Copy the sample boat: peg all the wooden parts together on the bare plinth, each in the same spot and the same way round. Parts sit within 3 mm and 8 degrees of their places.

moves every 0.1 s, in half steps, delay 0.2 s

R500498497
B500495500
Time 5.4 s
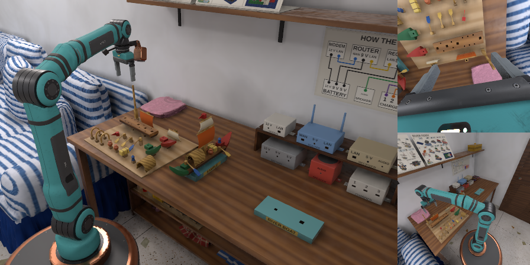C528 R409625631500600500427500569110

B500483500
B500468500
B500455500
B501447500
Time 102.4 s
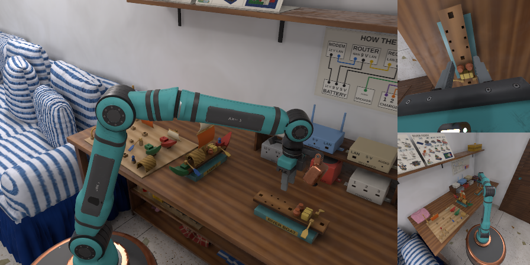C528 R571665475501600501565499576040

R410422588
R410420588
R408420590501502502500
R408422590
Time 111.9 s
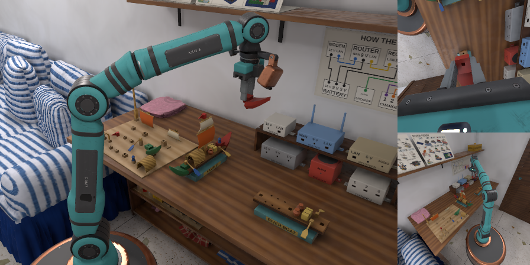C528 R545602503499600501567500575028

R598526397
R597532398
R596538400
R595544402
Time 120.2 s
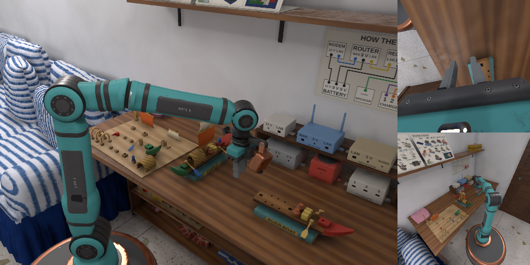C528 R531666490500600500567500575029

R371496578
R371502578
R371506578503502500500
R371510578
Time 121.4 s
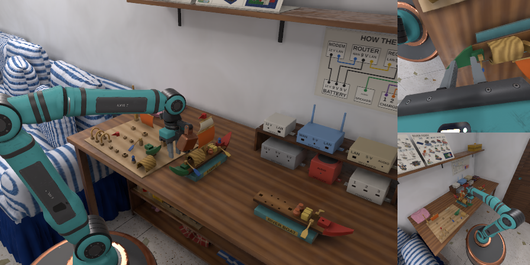C528 R470671527500600500568500574029

R374524576
R374522576
R374520576
R379522575503502503500
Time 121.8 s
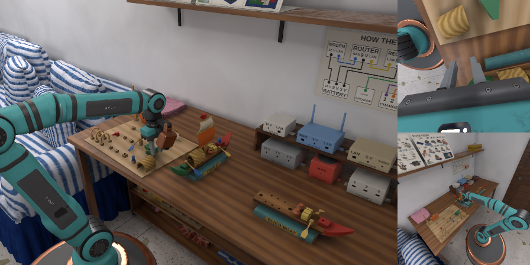C528 R450676540501600499568500573029

R387526570
R410534557
R434540541501500501500
R461538523
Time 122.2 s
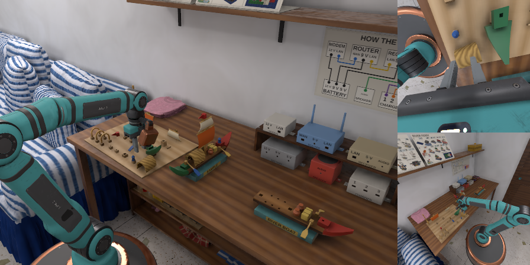C528 R431680551501600500569500573029

R481528512
R491516505
hold
R499502501
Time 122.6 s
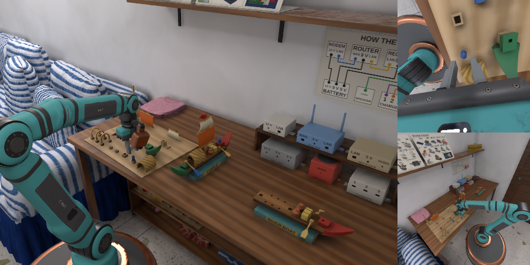C528 R425685555500600500569500573029

hold
hold
hold
hold
hold
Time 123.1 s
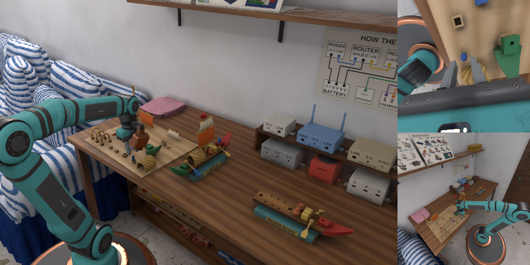C528 R425686555500600500569500573029

R500500497
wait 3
R500520500
R501540499
R501550499
R500546500
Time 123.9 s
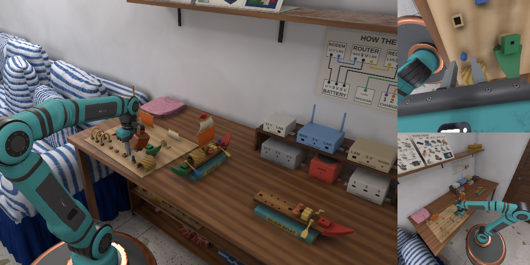C528 R425688555500600500569500573029

R499534499
R499520499
R499510499
hold
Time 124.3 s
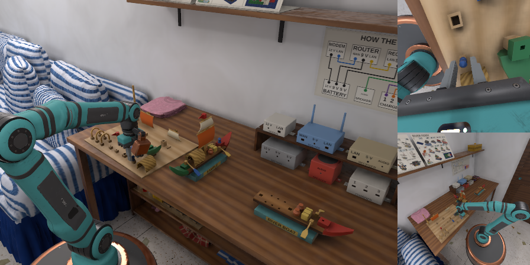C528 R425695555500600500569500573029

hold
R499498499500500500471
R499498499
hold
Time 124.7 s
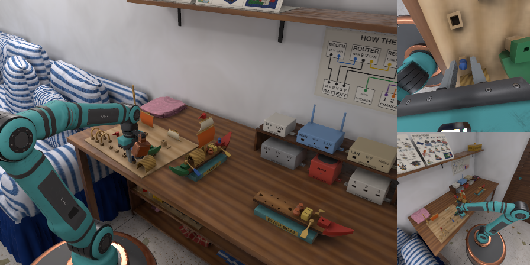C528 R425696555500600500569500573027

hold
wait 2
R499482499
R500464497
R513442490
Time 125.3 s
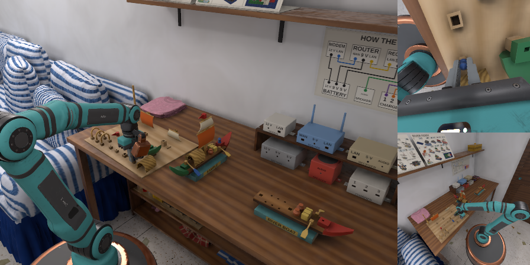C528 R425696555500600500569500573015

R530430480
R561430462
R587438443
R607448433
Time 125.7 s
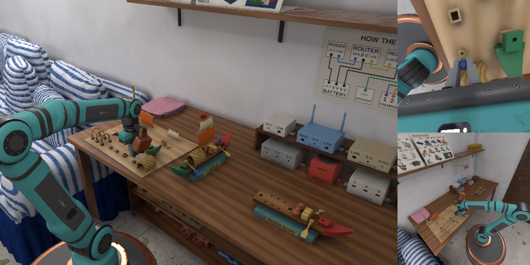C528 R429686553500600500569500573015

R617456423500498500500
R622462422
R625466420
R625466421
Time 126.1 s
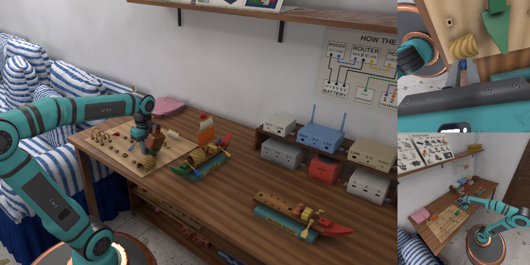C528 R447679542498600501568500573015

R625466421
R624466419
R624466419500498497500
R624466419
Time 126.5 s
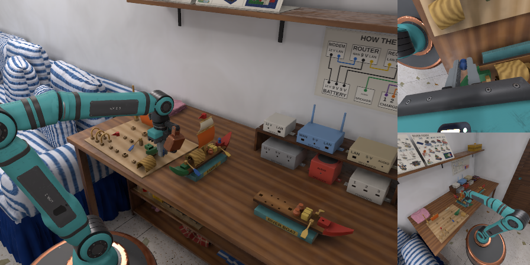C528 R467673530498600501568500573015

R624466420
R626468419
R626470419
R626474419
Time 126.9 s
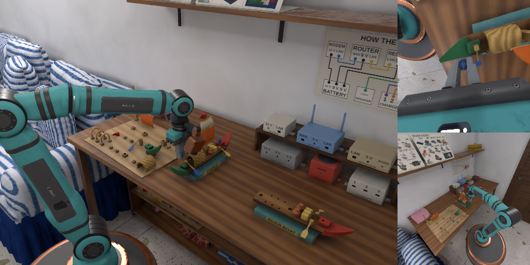C528 R486668517499600502567499574015

R626478419
R628484418500498500500
R628488418
R628492418
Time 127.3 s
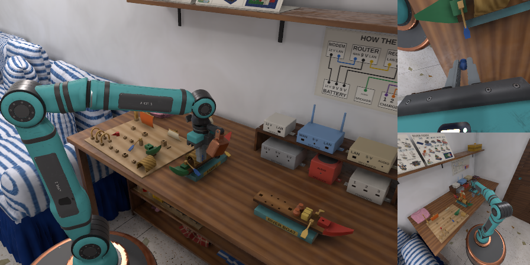C528 R507664505499600502567499574015

R626498419
R626502419
R626506419
R627510421499498498500
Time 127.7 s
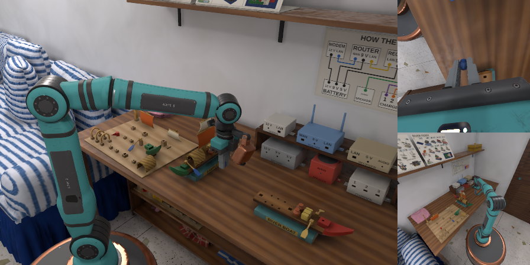C528 R527663492499600503566499575015

R626514422
R624516421
R625518421
R624518420500500500500
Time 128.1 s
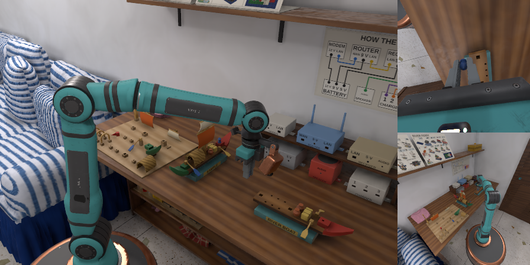C528 R548665479499600502566499575015

R622518421
R623516423500498500500
R622514421
R624512423
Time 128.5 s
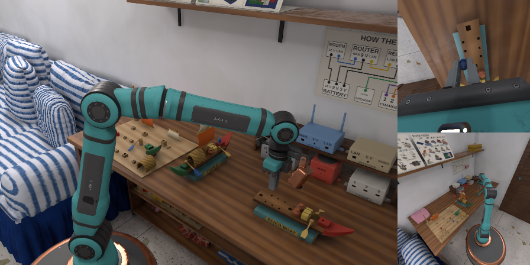C528 R568669467498600503566499575015

R622512421
R617514425502498499500
R610518429
R587528445
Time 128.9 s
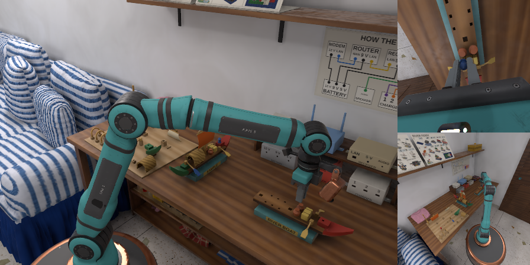C528 R588671454498600503565499576015

R562534462
R533532478
R514524489
R505512496
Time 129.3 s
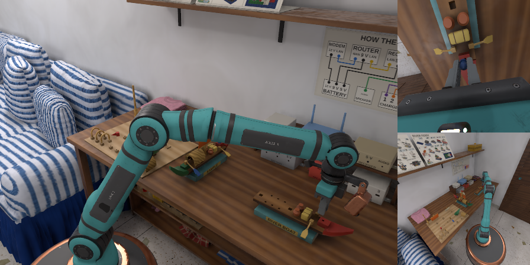C528 R600676447498600503565499576015

hold
hold
R497498500
hold
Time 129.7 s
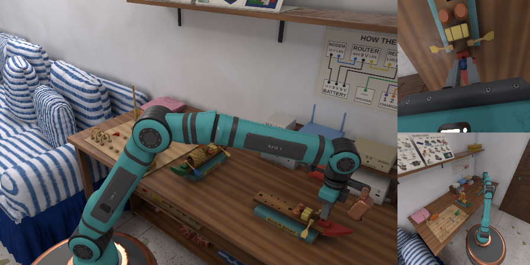C528 R601678446498600503565498576015

hold
hold
hold
R496496501
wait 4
R497500500
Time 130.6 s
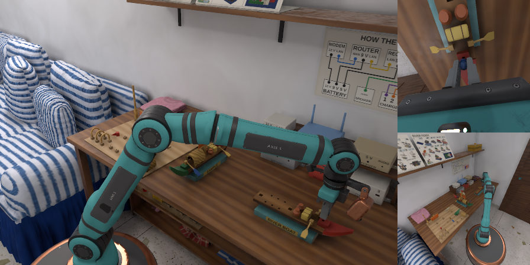C528 R601678446498600503565498576015

R499504498
R499508498
R497510500
R497510500
R496508501
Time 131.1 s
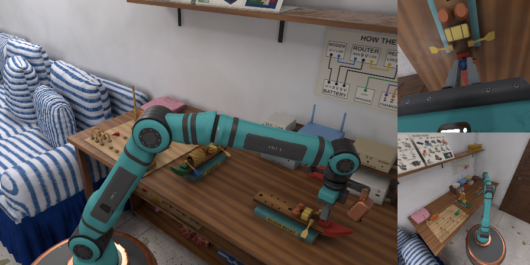C528 R601680446498600503565498576015

hold
R498502501
hold
hold
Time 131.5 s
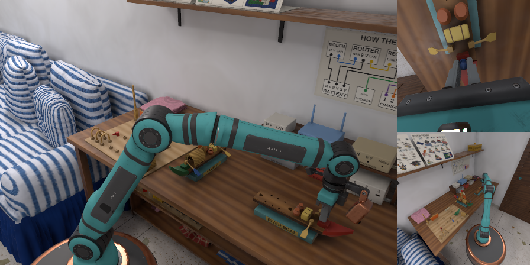C528 R601681446499600503565498576015

R497496500
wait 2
R497500500
R497506500
R497508500
R497508500
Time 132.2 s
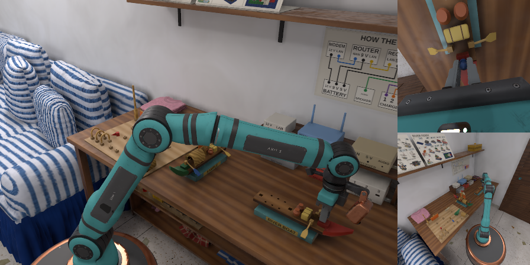C528 R601682446498600503565498576015

R497504500
hold
hold
R498498501
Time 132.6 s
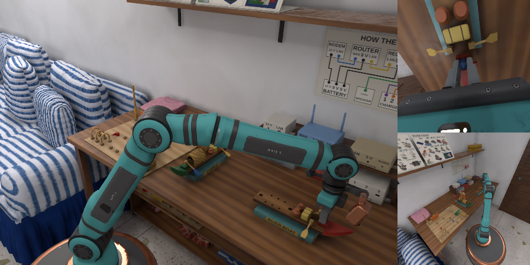C528 R601683446498600503565498576015

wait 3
R497498500500500500510
R497498500500500500509
hold
hold
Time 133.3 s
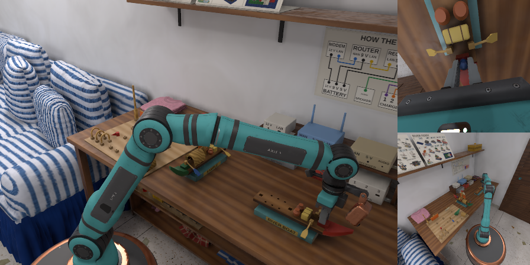C528 R601683446498600503565499576024

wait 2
R497484500
R497472500
R497456500
R496448501
R483442511500492500500
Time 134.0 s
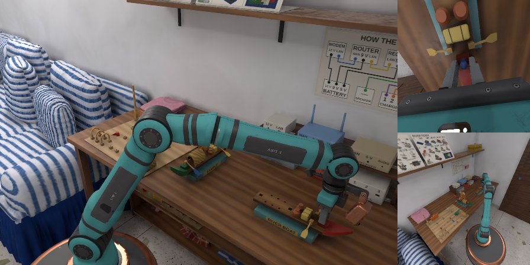C528 R601681446498600503565499576024

R466440525500482500500
R438440548499468498500
R413446567499454498500
R395450581499444498500
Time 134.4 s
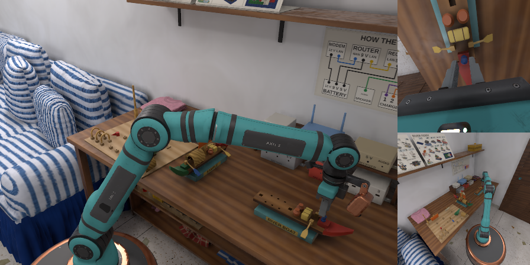C528 R598673449498600503560499580024

R387452588500440500516
R385450587500438500500
R384446588500438500500
R386442587500440500500
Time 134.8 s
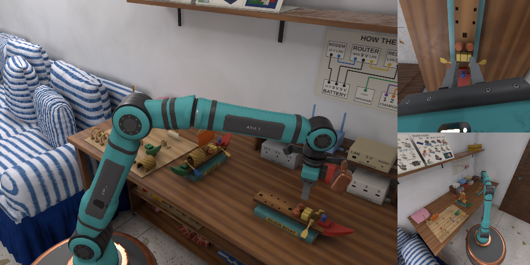C528 R582665461498600502534499594037

R388438587502440500500
R388436587502440500500
R387436587502440500500
R388436585500440500500
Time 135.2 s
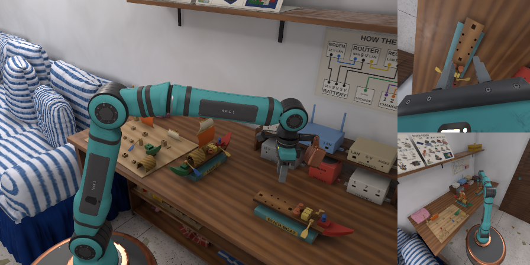C528 R564656475498600501500499600040

R388440586500440500500
R387442588500440500500
R384448590502440501500
R384454591503438499500
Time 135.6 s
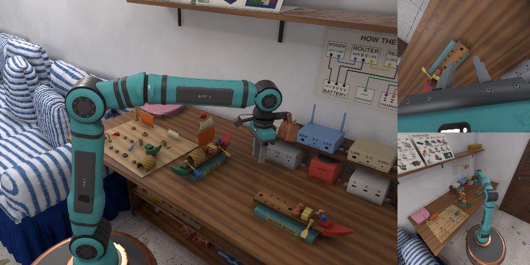C528 R547647489498600500467499594040

R383462591503438499500
R382472592501436498500
R381482593500436500500
R381496595500436500500
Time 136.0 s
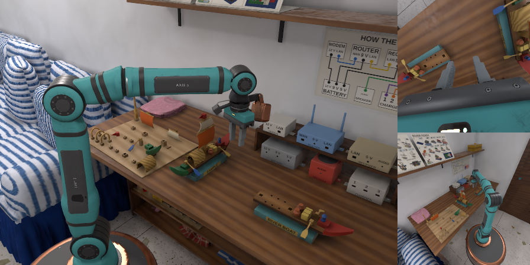C528 R529640504499600500437499578040

R381506595503436500500
R381516595503436500500
R381526593503436501500
R382534593503438501500
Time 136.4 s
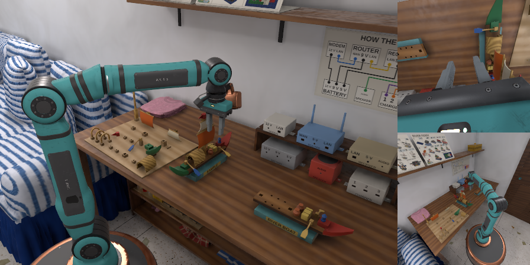C528 R510639519499600499414500550040

R385540593503438501500
R386546592503438501500
R387550590502440500500
R387552589502440500500
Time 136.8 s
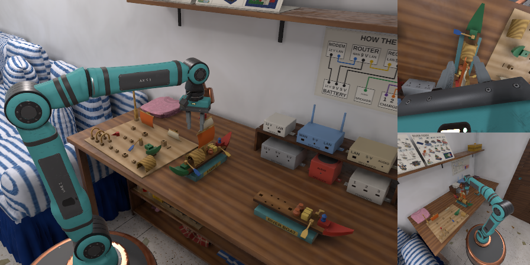C528 R491645534500600499402500517040

R386552589502440500500
R388552590502440502500
R388552589502440502500
R389554589502440500500
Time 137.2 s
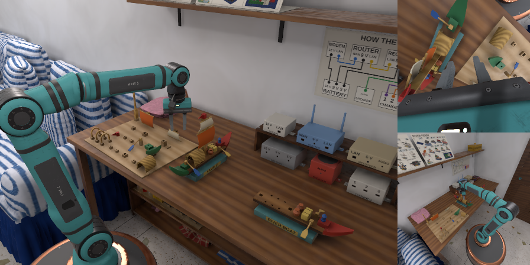C528 R473653548501600499401500484040

R387556589502440501500
R390562588504440501500
R395570584504444502500
R409582573503452502500
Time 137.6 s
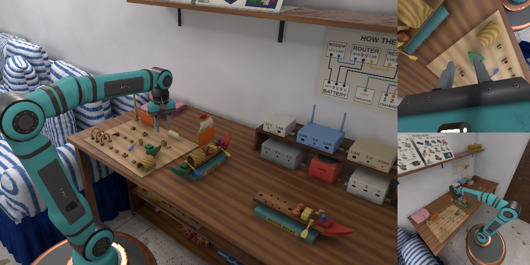C528 R456662562501600499412500452040

R426590558502462501500
R450586539500474503500
R471576522501484501500
R486558511
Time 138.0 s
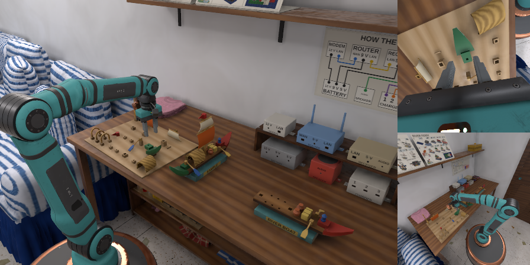C528 R442675574501600500428501431040

R496538504
R497520500
hold
R499502499
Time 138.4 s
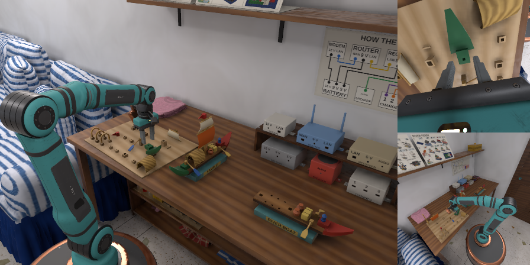C528 R440685576500600501432500427040

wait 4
R501500499
hold
hold
R500498497
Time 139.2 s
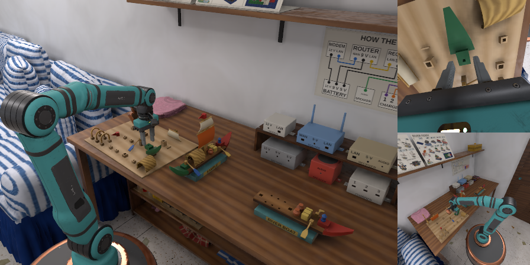C528 R440686576500600501432501427040

hold
hold
R499512499501500501500
R497526500
R497532500500500503500
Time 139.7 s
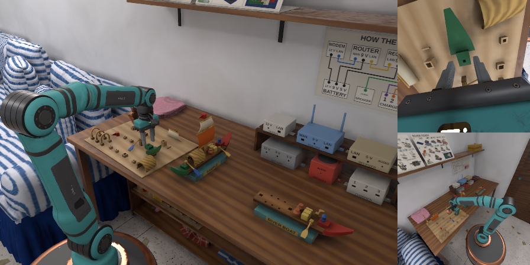C528 R440686576500600501432501427040

R499530499
R499522499
R499514499
hold
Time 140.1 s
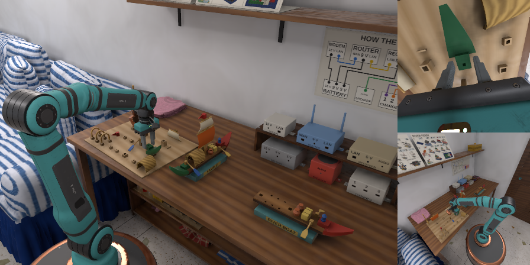C528 R440691576499600501432500427040

hold
hold
R499498499501500499460
hold
hold
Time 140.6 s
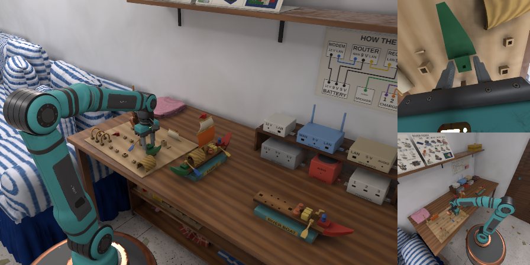C528 R439692576499600501432500427040

hold
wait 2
R500482497
R500462497
R504434496500504500500
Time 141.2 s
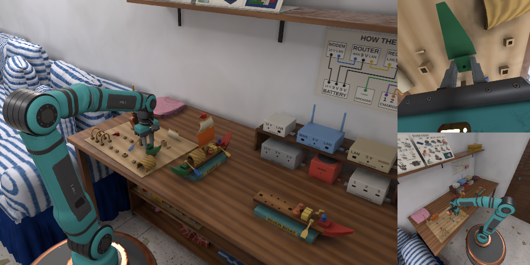C528 R439692576499600501432500427028

R510412490500508500500
R525392479500518500500
R539382465500530500500
R559384451499546501500
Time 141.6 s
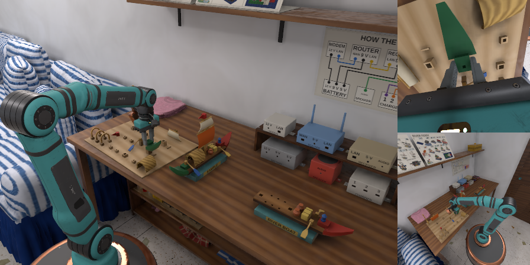C528 R441682575499600501430500429028

R573394439499556501500
R584408431498564499500
R589418427498570499500
R592430425498572499500
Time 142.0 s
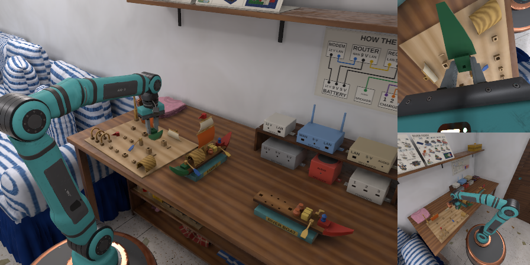C528 R450664568498600502414499448028

R595438423498574499500
R596446422498572499500
R596454423498572498500
R595460422498572498500
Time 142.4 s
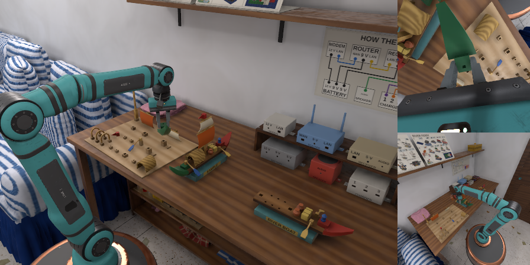C528 R465653556499600502401499486028

R595466423498574498500
R594470423498574500500
R594476423498574500500
R595484423498574501500
